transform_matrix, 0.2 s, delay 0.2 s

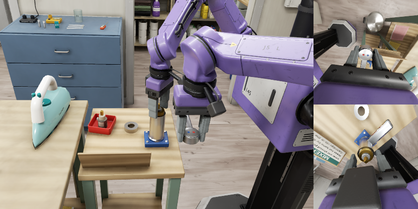R 449 -57 139, -1 1 -100, -67 -74 0, 60. L 431 192 229, 0 0 -100, 99 -13 0, 41. Base. Camera 632 648 623, -20 -82 -54, -98 21 5
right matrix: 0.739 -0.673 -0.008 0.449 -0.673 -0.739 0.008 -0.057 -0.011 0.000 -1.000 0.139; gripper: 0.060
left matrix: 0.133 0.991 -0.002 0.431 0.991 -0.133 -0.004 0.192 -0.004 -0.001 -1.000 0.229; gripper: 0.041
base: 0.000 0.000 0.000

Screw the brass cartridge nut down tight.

right matrix: 0.801 -0.599 -0.008 0.460 -0.599 -0.801 0.007 -0.068 -0.011 -0.001 -1.000 0.169
left matrix: 0.132 0.991 -0.001 0.430 0.991 -0.132 -0.005 0.191 -0.005 0.000 -1.000 0.230; gripper: 0.031
